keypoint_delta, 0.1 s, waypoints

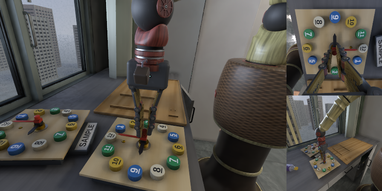R 17 231 324, 1 100 0, -99 1 15, 12. Base. Camera 334, 2 39 92, 100 -5 0

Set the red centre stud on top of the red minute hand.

R501504500488500502511500499 B501499500
